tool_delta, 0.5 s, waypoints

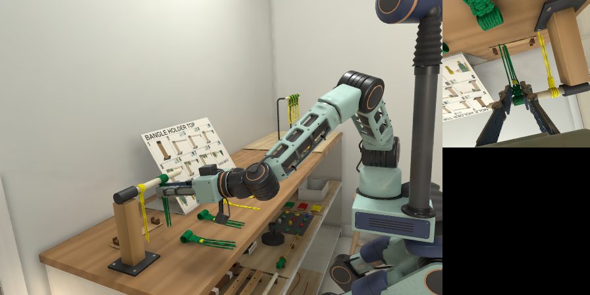R -167 278 809, -86 17 48, -49 0 -87, 24. Base. Camera 423, -2 21 98, 100 8 0

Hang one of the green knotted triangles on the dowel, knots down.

R500548501499500500477 B500500500
